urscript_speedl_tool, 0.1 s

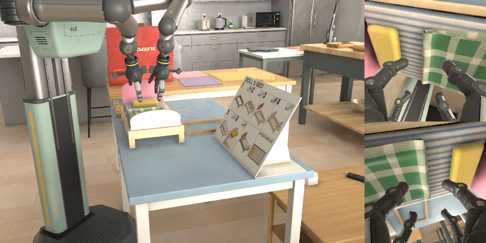R -208 355 1522, 9 95 29, -24 -26 94, 50, tips 0 -35 145, 23 103 129, 0 33 147, -23 103 129. L -123 357 1546, -20 96 21, 24 25 -94, 51, tips 0 35 145, 23 -102 129, 0 -33 147, -23 -103 129. Base. Camera 534, -1 31 95, 100 3 0

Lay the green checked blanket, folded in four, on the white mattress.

speedl(in_tool([-0.064, -0.135, -0.143, 0.26, 0.01, -0.03]), a=5) # right
rq_move(154) # right
set_thumb([0.000, 0.000, 0.000]) # right
set_index([0.000, 0.000, 0.000]) # right
set_middle([0.000, 0.000, 0.000]) # right
set_ring([0.000, 0.000, 0.000]) # right
speedl(in_tool([0.053, 0.145, -0.163, -0.30, -0.01, 0.05]), a=5) # left
rq_move(154) # left
set_thumb([0.000, 0.000, 0.000]) # left
set_index([0.000, 0.000, 0.000]) # left
set_middle([0.000, 0.000, 0.000]) # left
set_ring([0.000, 0.000, 0.000]) # left
set_base([0.000, 0.000, 0.00])
